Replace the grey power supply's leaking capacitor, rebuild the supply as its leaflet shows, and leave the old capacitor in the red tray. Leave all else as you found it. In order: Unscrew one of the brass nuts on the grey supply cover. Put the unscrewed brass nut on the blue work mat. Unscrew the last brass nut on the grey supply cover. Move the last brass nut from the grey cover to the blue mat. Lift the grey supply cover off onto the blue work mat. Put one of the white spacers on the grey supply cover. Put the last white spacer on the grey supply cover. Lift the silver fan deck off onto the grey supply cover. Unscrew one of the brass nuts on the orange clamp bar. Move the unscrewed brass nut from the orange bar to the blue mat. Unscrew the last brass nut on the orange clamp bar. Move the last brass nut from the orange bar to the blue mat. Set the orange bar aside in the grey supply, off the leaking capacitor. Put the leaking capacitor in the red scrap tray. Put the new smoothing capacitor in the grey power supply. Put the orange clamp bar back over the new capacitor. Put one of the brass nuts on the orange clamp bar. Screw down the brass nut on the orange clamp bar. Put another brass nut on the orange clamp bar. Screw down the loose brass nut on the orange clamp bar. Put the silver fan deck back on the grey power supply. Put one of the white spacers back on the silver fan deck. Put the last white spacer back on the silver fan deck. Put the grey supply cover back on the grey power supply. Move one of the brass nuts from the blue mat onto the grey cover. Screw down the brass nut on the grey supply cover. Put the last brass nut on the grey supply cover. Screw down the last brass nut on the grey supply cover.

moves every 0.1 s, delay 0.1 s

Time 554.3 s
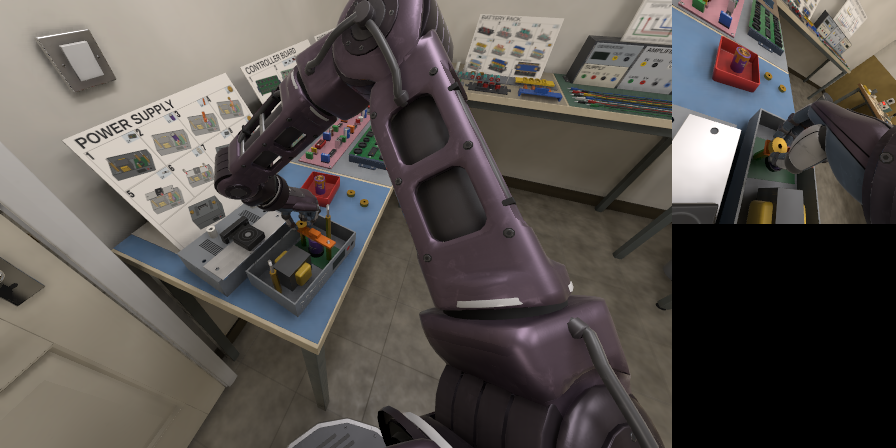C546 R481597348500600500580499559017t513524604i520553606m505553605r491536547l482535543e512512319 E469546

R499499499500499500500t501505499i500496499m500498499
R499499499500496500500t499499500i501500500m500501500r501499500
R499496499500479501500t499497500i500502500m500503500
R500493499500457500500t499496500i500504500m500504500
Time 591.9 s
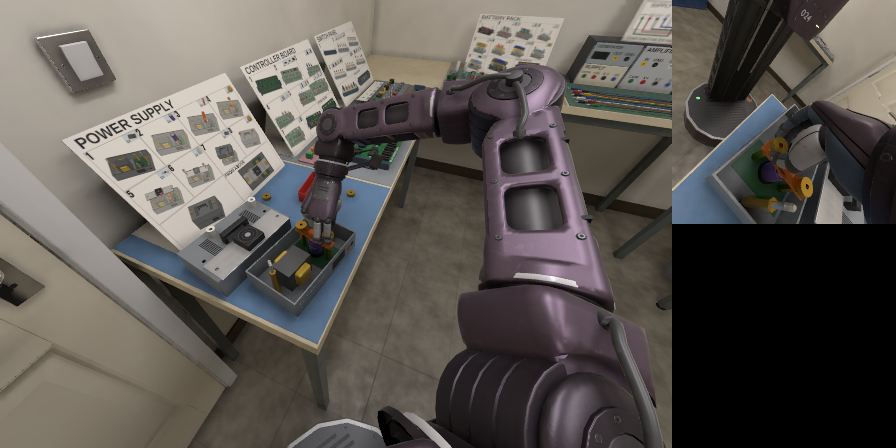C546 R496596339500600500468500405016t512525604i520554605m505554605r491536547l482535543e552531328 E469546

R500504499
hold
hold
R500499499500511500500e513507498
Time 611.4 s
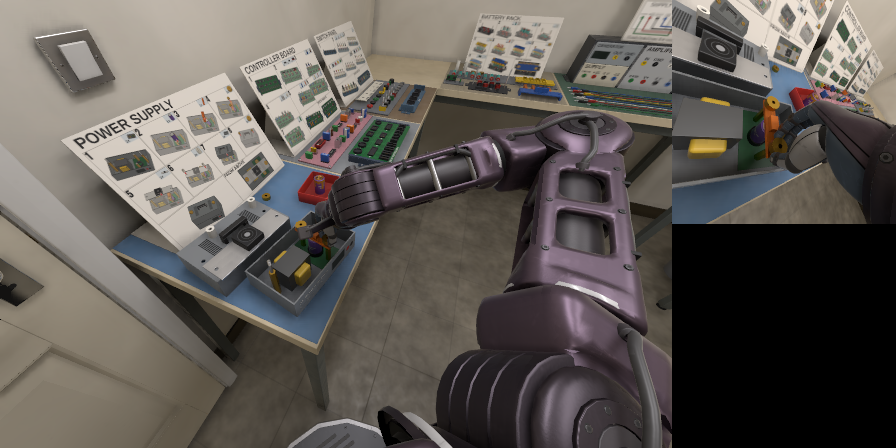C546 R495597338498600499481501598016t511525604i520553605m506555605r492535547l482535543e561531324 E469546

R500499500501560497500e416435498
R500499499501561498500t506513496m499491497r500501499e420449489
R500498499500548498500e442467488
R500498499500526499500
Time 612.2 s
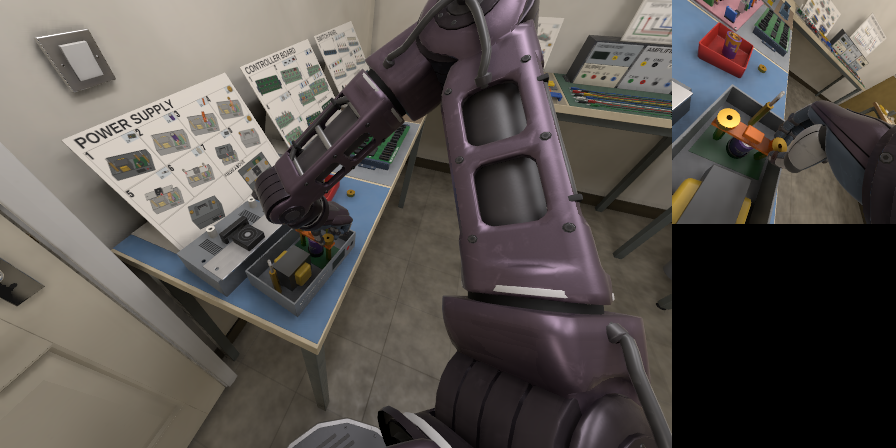C546 R495597338499600500567501574016t515524604i520553606m505553605r492536547l482535543e531510321 E469546

R499499499500497499500t500503499i500498499m500499499
R499498499500491500500t500499500i500501500m500501500
R499495499500471500500t500497500i500503500m500503500
R500492499500450500500t500497500i500503500m500503500e547501496
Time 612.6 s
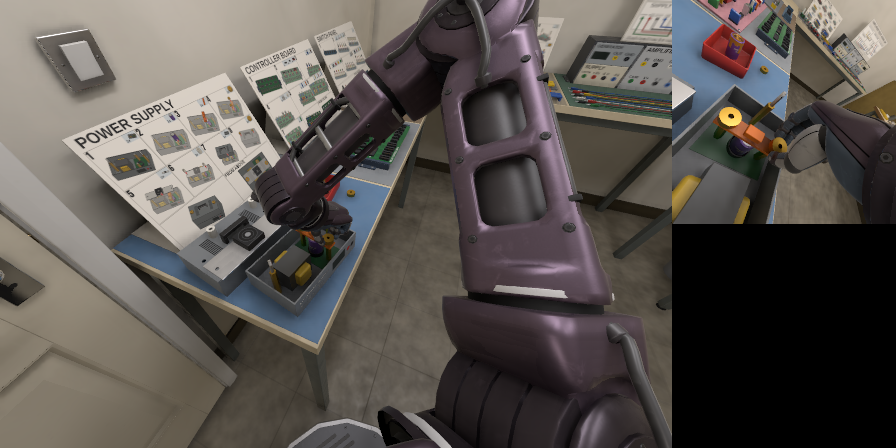C546 R496597338500600500560500580019t514523604i520555606m505555605r492536547l482535543e534509321 E469546

R501493498500438500500e567515497
R500497498500436501500i500503500r500500501l500500501e582536498
R499500498500438501500t499499500i500501500r500499503l500499503e584556496
R500500499501441500500m501501500r500498507e575561489
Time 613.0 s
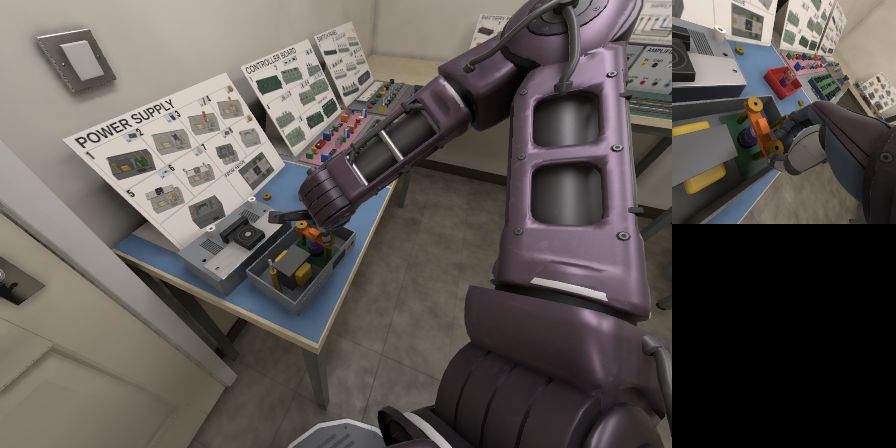C546 R495595338500600499482501598024t514521604i520558605m505557605r492536547l482535543e563521320 E469546

R501500500501445500500l501499504
R500499500501450501500t499500500r500500503l500500503e537531484
R499499500500453501500r500500502e524526489
R499500500500454500500r500500502e515526495
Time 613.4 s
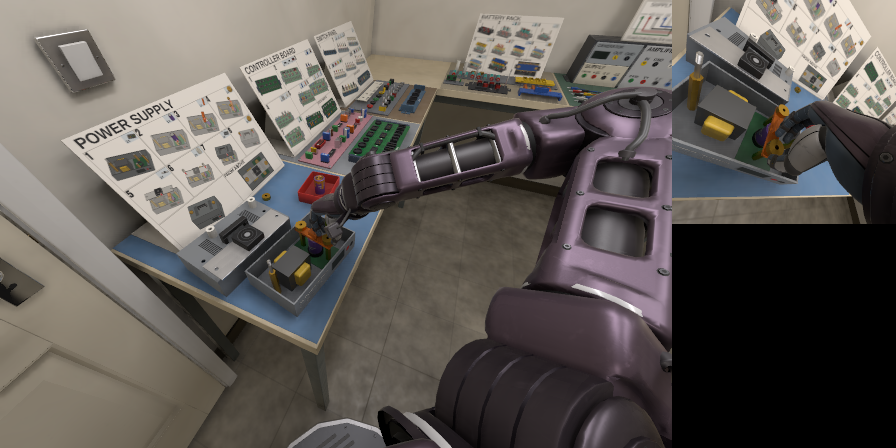C546 R495595338500600500421500561025t513520604i520558605m505558605r492534553l482534548e579536315 E469546

R500500501500454500500l500500501e504522501
R500500500500452500500e497519506
R499500500500448500500l501499502
R499500499500444501500
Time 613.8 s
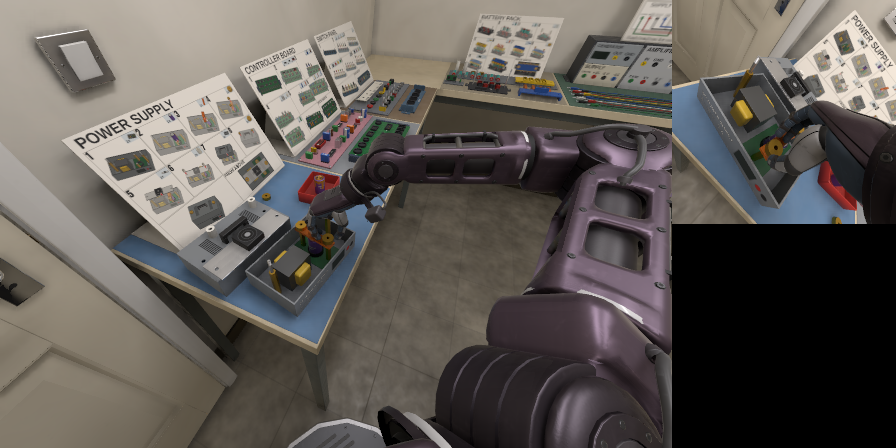C546 R496595338501600500400501502025t513520604i520558605m506558605r492534555l482534549e578543317 E469546

R498500499500440501500
R498501498500439501500
R498503498500446501500e460498521
R499505498500453500500e463491516
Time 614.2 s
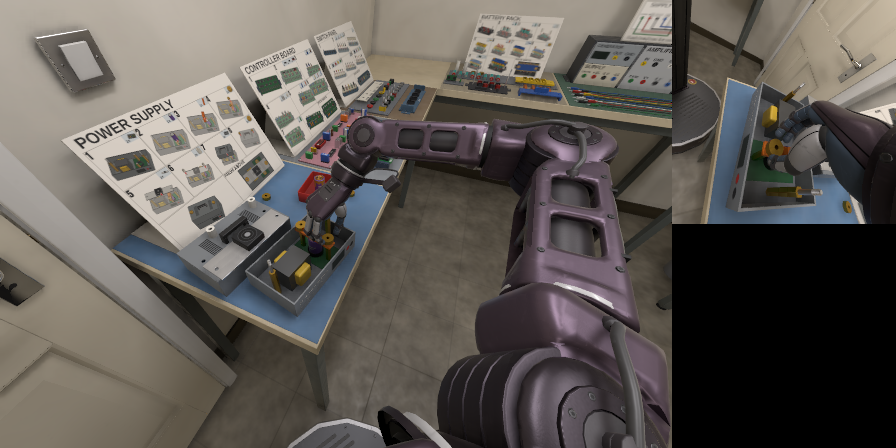C546 R495595338500600500429500430025t513520604i520558605m506558605r492534555l482533550e565543325 E469546

R500505498501460500500e461475512
R500503499501473500500e472475506
hold
hold
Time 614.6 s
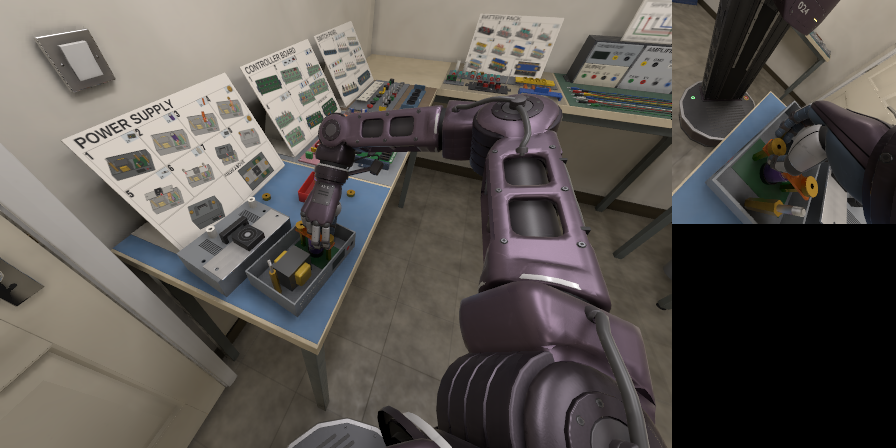C546 R495597338500600500468500405025t513520604i520558605m506558605r492534555l482533550e554536328 E469546

hold
hold
Rt500505500i499494500m500495500
R499499499500501500500
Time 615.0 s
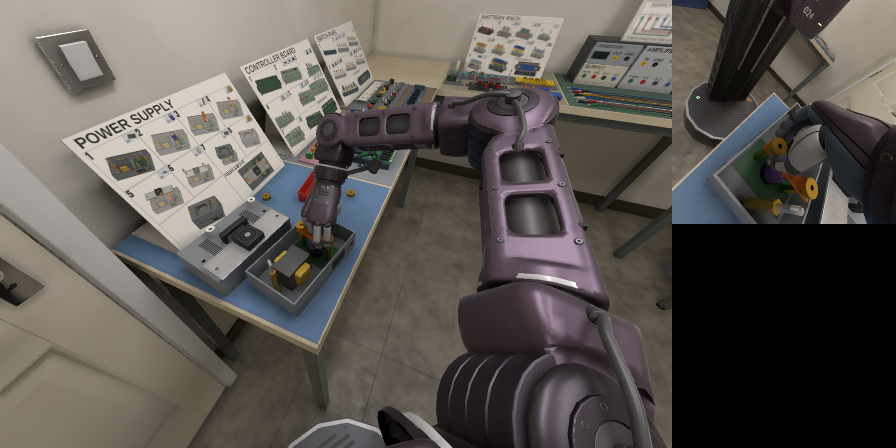C546 R495597338500600500468500405025t513520604i520558605m506558605r492534555l482533550e554536328 E469546

Rt500505500i500494500
R500500499500502500500t500499500i500499500m500495500
Rt500504499i500496499m500498499
R500500499500504500500t501510497i499494498m500496498r500500498l500500498
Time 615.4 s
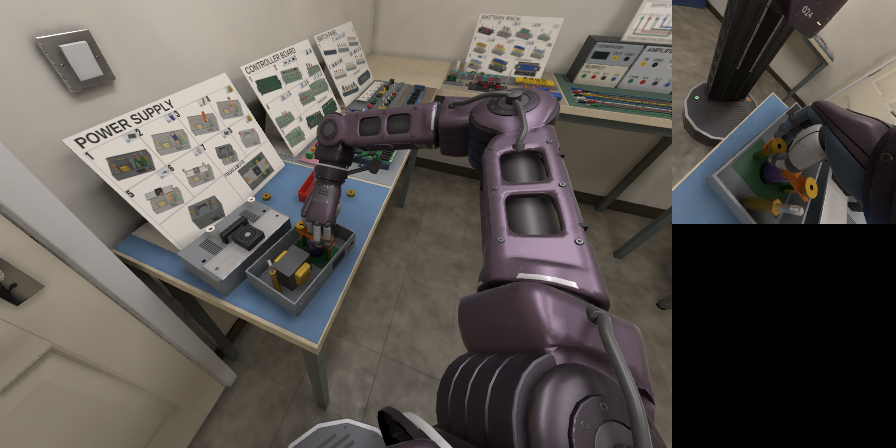C546 R495597338500600500467500406019t513523605i520554606m506554605r492534555l482533550e554536328 E469546

R500500499500513500500t501516495i499492497m499495497
R499499499500526500500t501511497i499494498m499496498r500500497l501500498
R500499499500541500500l501500498
R500499499500552500500t502509498m500496499r500500498e543511482
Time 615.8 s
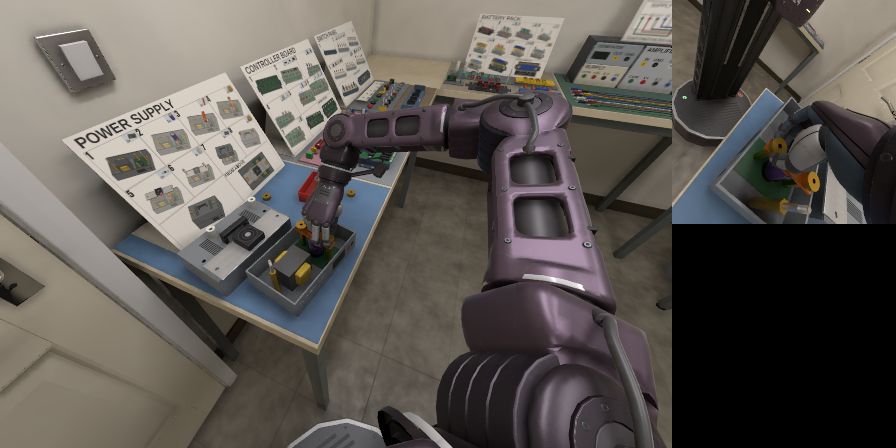C546 R495597338500600500445500416017t512524604i521553605m505554605r492534553l483533548e562537326 E469546

R500499499500559500500r500500498l500500498
R499499499500560500500t503511497r500500498l500500498e541512477
R499500499500556500500t503512497i498493498m500494498r500500498
R499500499500552500500t503514496i498492497r500500498l500500498
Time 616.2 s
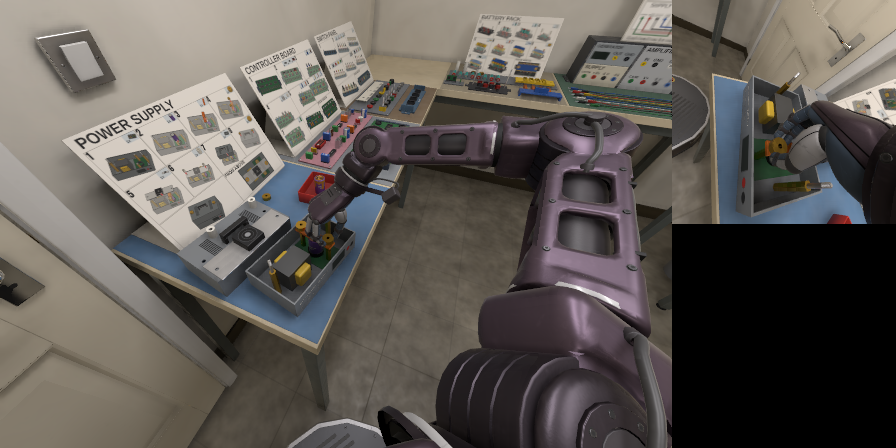C546 R495597338501600500405501470017t512524604i521553605m505554605r492534551l483533546e575540320 E469546

R499499498500549500500r500500498
R499499499500547500500r500501498l500501499
R499500499500547500500i499492498l500501499
R499500499500551500500
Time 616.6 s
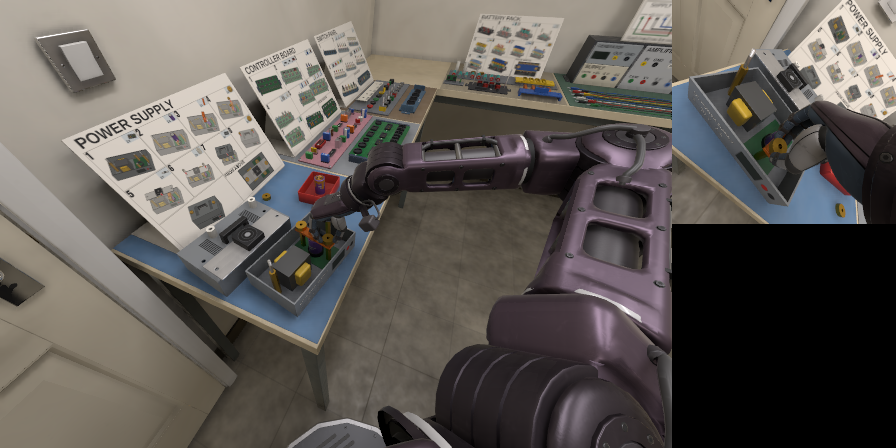C546 R495597338501600500410501544017t512524604i520553605m505554605r492534548l482533544e580541315 E469546

R499499499500556500500
R499499499500558500500t504513496m500493497r499501499l500501499e464487522
R498500499500560500500e448474525
R498500498500561499500e429447519
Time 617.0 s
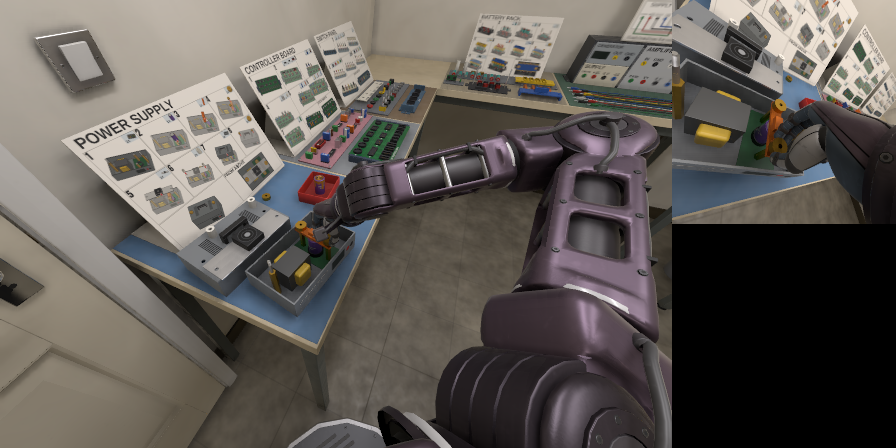C546 R495598338499600499463501593017t512525604i521553605m505554605r492535548l482534543e567535323 E469546

R499499499500561498500e417433507
R500499499500561497500e416439496
R500499499501561498500e422453489
R500499499501544498500e446472489
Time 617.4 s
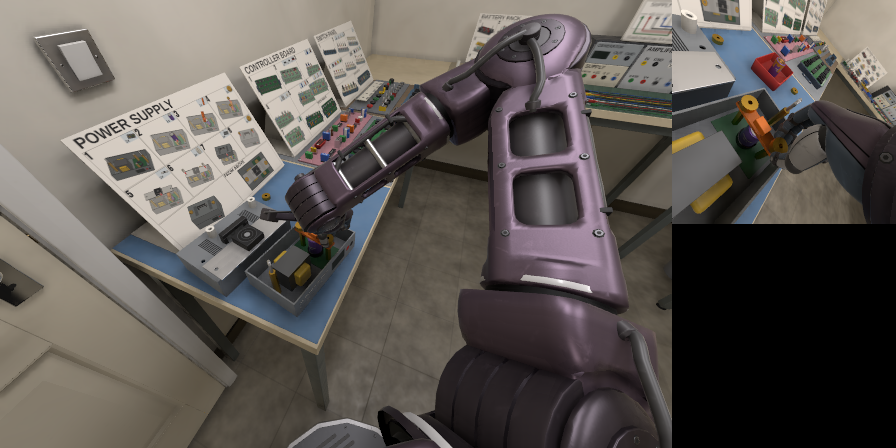C546 R495597338499600499543501590016t512525604i521554606m505555605r491535547l482535543e537513323 E469546

R499498499501521499500
hold
hold
R499499499500498499500t503511497i498492498m500494498r500501500
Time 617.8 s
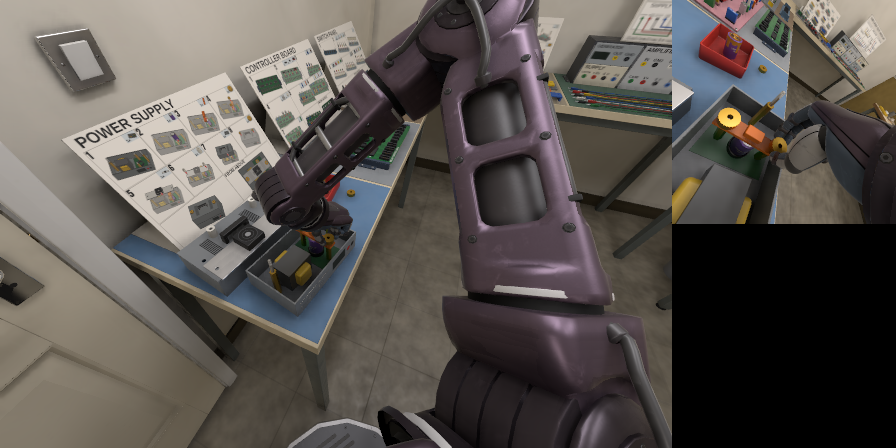C546 R495597338499600500567500575017t513525604i521553606m505554605r491535547l482535543e531510321 E469546

R499498499500492499500t501505499i499497499m500498499
R500495499500473500500t500499500i500501500m500501500r500499500
R500492500499452500500t500497500i500503500m500503500r500499500e546501497
R500493499500439500500t499497500i500503500m500503500e567514498
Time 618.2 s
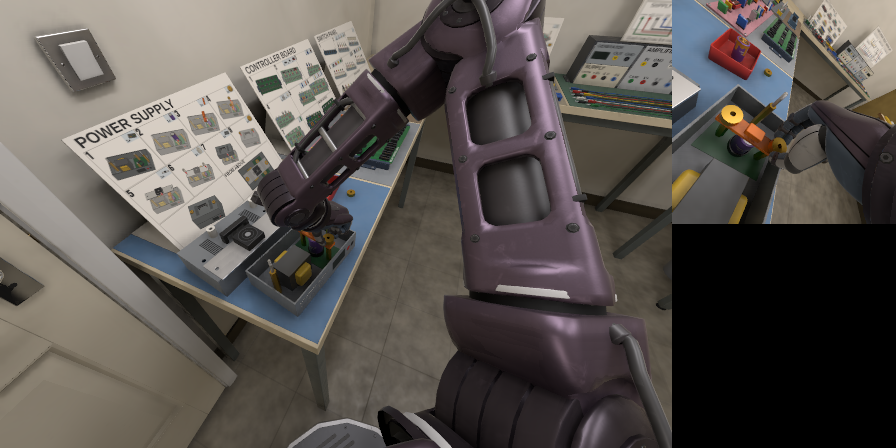C546 R496596338500600500547500588019t513523604i521555606m505556605r491535547l482535543e539509320 E469546

R500497498500437500500e579534499
R499499498500438501500i500503500r500499503l500500502e584552495
R500500499500441500500i500502500l500499502e578560489
R501500500501445500500r500499506l501498505
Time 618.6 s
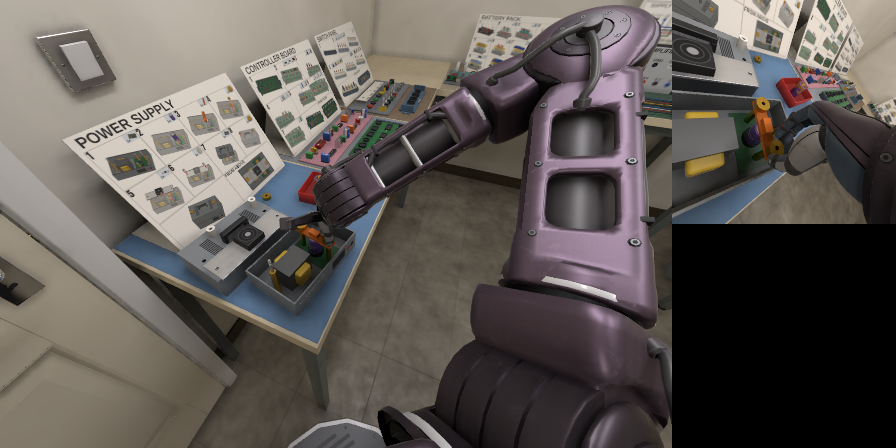C546 R495595338500600499474501597024t513521604i521557606m505558605r491535548l482535543e562520320 E469546

R500500500501449501500l500499503e540534484
R499499500500452501500i499500500e527527488
R499500500500453500500r500500503l500500501e517527494
R500500500500454500500r500500502l500500501e506523500
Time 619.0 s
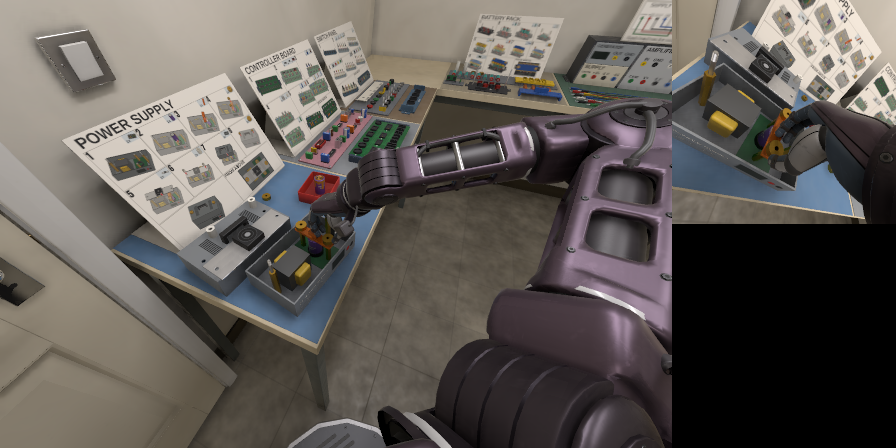C546 R495595338500600500413501550025t513521604i520559606m505558605r492533553l482533547e580538315 E469546

R500500500500452500500e499520505
R499500500500448500500l500500501
R499500499500445501500l501500501
R498500499500441501500l501500501
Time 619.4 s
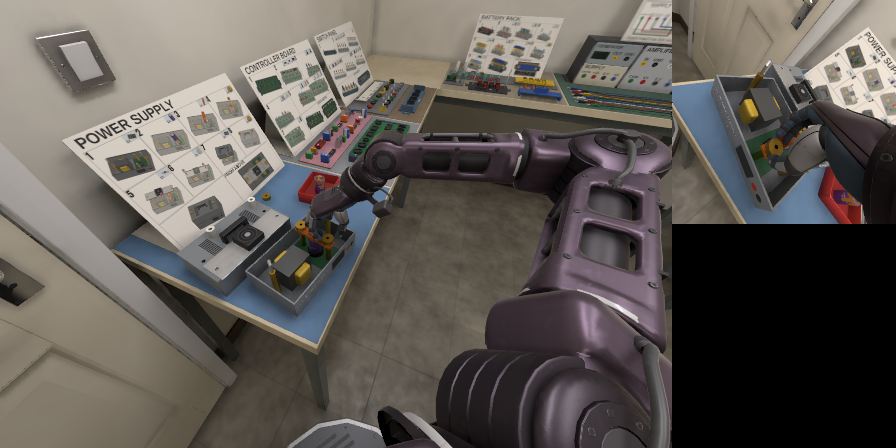C546 R496595339501600500401501485025t513521604i520559606m505558605r492533555l481533548e576543319 E469546

R499501498500439501500
R498503498500444501500l500500501e461499521
R498505498500453500500e462493517
R499505498500458500500e460477513
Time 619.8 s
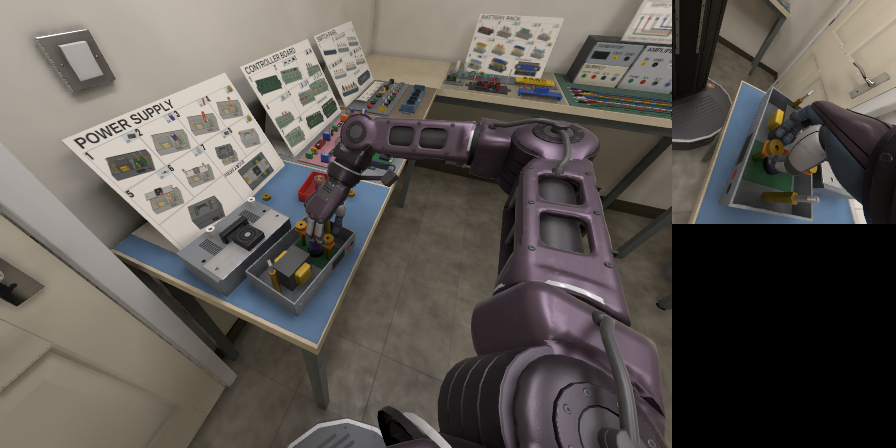C546 R495596338500600500439499420025t513521604i520559606m505558605r492533555l482533549e562543327 E469546

R500503499501472500500e470474507
R500500500501487500500
hold
hold
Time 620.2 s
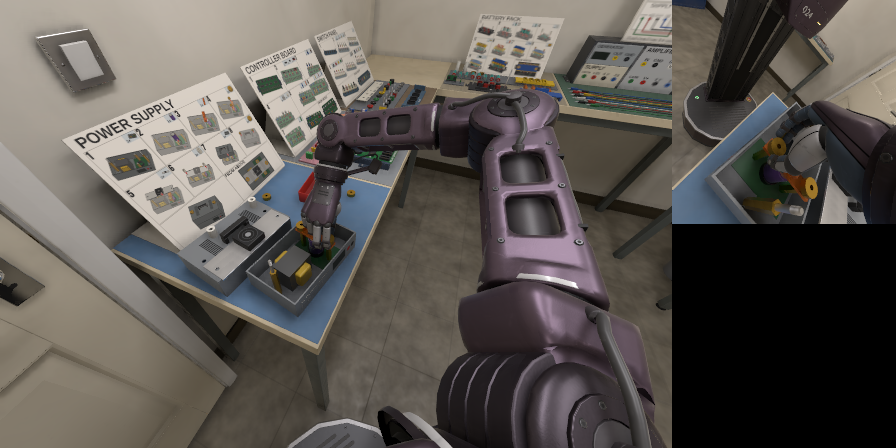C546 R496597338500600500468500405025t512520604i520559606m505558605r492533555l482533550e554536329 E469546

hold
Rt500505500i500494500m500495500
R499500499500501500500
R500500499500502500500i500493499
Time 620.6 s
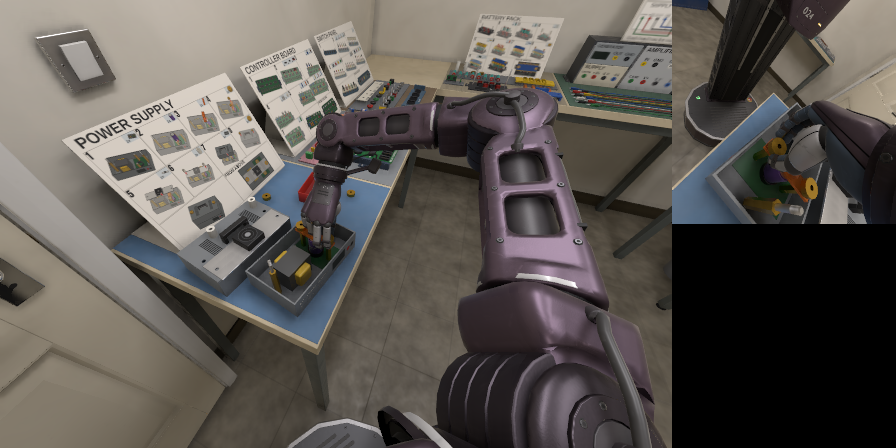C546 R495597338500600500468500405020t512522605i520555606m505555605r492533555l482533550e554536328 E469546

Rt500501500i500498499m500499500
R500500499501502500500t501506499i500496499m500498499
R500500499500504500500t502512497i499494498m500495498r500500498l500500498
R500500499500513500500t502515495i499492497m500493497l501500498
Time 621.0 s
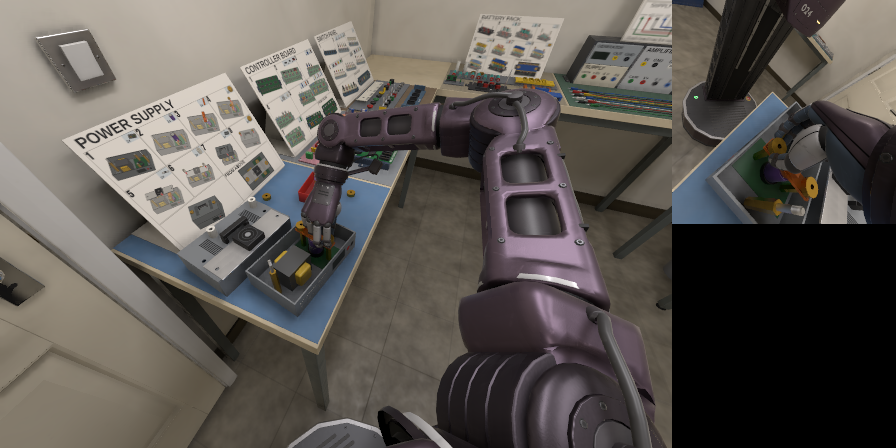C546 R496597338500600500465500406019t512523605i520554606m505554605r492533555l482533549e555536328 E469546

R500500499500525500500i499492498r500500497e519499493
R500499498500541500500t502515496i499491498l501501498e534505487
R500499498500553500500m499493497r500500498e543511482
R500499499500559500500i498492498r500500498l500500498e547517478
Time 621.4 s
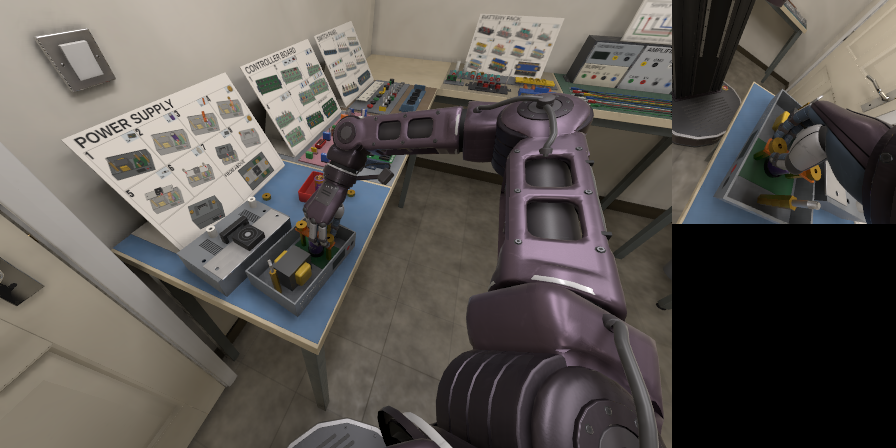C546 R496597338500600500431500427017t511524604i521553605m506554605r492533552l482534547e562536326 E469546

R500499499500560500500
R499500499500556500500t505514496r500500498l500500498
R499500499500551500500
R499500499500548500500r500500498l500500498
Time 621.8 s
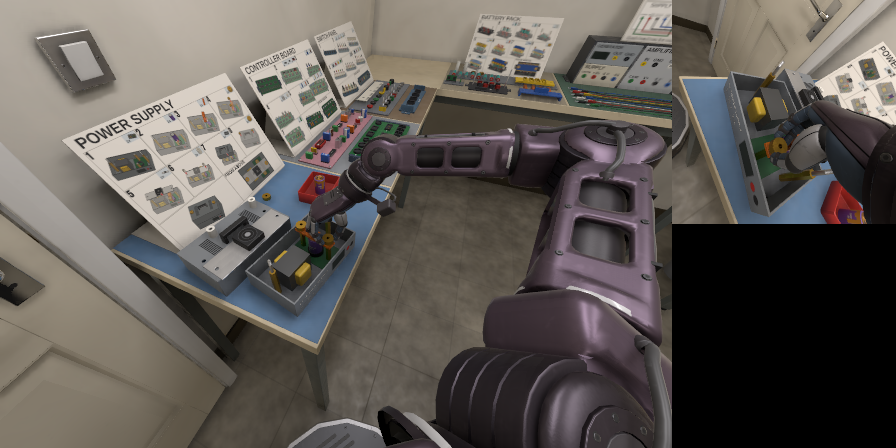C546 R495597338501600500400501497017t511524604i520553606m505554605r492533550l482534545e577541318 E469546

R499500499500548500500
R499500499500548500500
R499500499500551500500m500493498r500501499l500501499
R499500499500555500500
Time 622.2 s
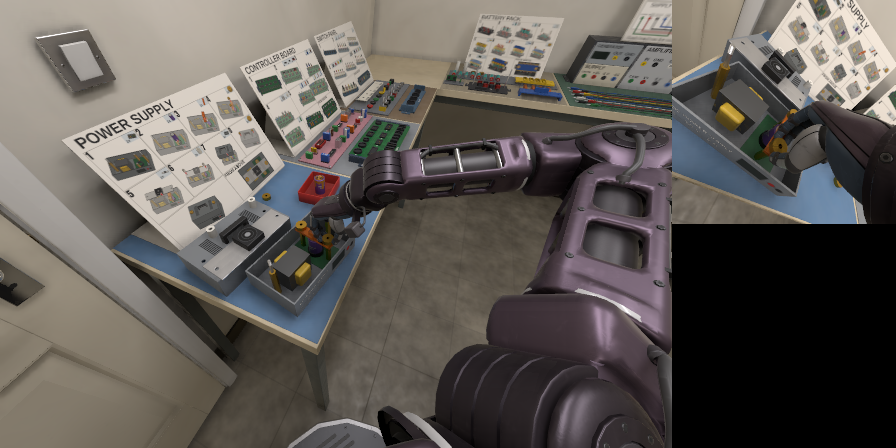C546 R495597338500600499418501558017t512525604i520553606m505554605r492533549l482534544e580541315 E469546

R499499500501559500500
R499500499500560499500e448474525
R498500498500560499500i498491497r500501499e429447519
R499500499500561499500e417432507
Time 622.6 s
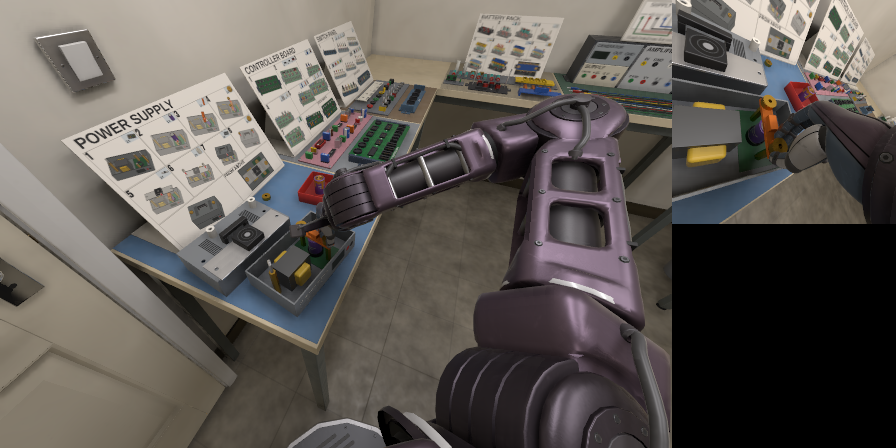C546 R495598338499600499483501599017t512525604i520553606m505554605r492534548l482535543e567536323 E469546

R500499499501562498500e416439496
R501499499500561498500e421453488
R500499499500544498500e446472489
R500499499500521499500r499501499
